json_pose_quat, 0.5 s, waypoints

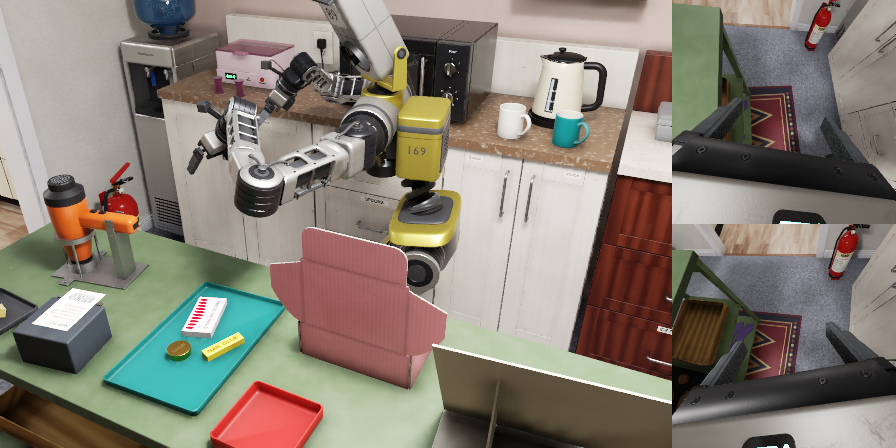R 432 -118 161, 65 11 -75, 17 -98 0, 110. L 431 195 160, 59 -28 -76, -43 -90 0, 110. Base. Camera -278 1431 770, 26 -83 -50, -96 -29 -2
{"right": {"position": [0.432, -0.118, 0.161], "rotation": [0.030, -0.933, -0.082, -0.350], "gripper": 0.110}, "left": {"position": [0.431, 0.195, 0.160], "rotation": [0.076, 0.915, -0.205, 0.340], "gripper": 0.110}, "base": [0.000, 0.000, 0.000]}

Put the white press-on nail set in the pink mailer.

{"right": {"position": [0.432, -0.118, 0.162]}, "base": [-0.139, 0.000, 0.000]}
